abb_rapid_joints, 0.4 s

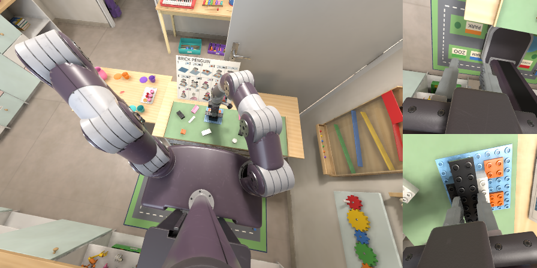R joints -24 63 21 68 0 28 -65, 481 -1 74, 0 0 -100, 100 -2 0, 25. L joints 49 14 38 119 0 10 -49, 232 389 208, 0 0 -100, 0 -100 0, 36. Torso joints 843. Base. Camera -3 12 895, 36 6 -93, 16 -99 0
T_ROB_R: MoveAbsJ [-24.0,63.4,20.9,67.9,-0.1,28.0,-64.9], vmax, fine, tool0;
T_ROB_R: g_MoveTo 24.6;
T_ROB_L: MoveAbsJ [49.3,14.0,37.7,118.9,-0.2,9.6,-49.4], vmax, fine, tool0;
T_ROB_L: g_MoveTo 35.6;
Set_torso [842.7];
Set_base [0.0,0.0,0.0];

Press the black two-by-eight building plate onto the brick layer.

T_ROB_R: MoveAbsJ [-23.8,66.3,20.8,66.0,0.5,27.7,-65.7], vmax, fine, tool0;
T_ROB_R: g_MoveTo 0.4;
T_ROB_L: MoveAbsJ [49.1,14.1,37.7,118.7,-0.5,9.8,-48.8], vmax, fine, tool0;
